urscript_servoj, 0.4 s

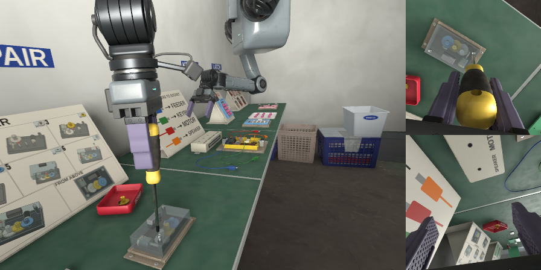R joints -24 4 -33 128 -18 -70 -7, 291 49 160, 35 51 -79, -82 58 0, 94. L joints -58 111 17 66 -53 26 84, 391 699 202, 0 0 -100, 8 100 0, 36. Torso joints 513. Base. Camera 309 1042 320, -3 -97 -25, -100 5 -7
servoj([-0.4230, 0.0705, -0.5757, 2.2361, -0.3099, -1.2178, -0.1271]) # right
rq_move(0) # right
servoj([-1.0208, 1.9395, 0.3020, 1.1590, -0.9310, 0.4559, 1.4727]) # left
rq_move(158) # left
set_torso([0.513])
set_base([0.000, 0.000, 0.0000])

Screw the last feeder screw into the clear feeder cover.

servoj([-0.4226, 0.0689, -0.5754, 2.2381, -0.3111, -1.2210, -0.1270]) # right
servoj([-1.0368, 1.9416, 0.3009, 1.1572, -0.9125, 0.4591, 1.6026]) # left
rq_move(255) # left
set_torso([0.512])
set_base([0.000, 0.000, 0.0004])
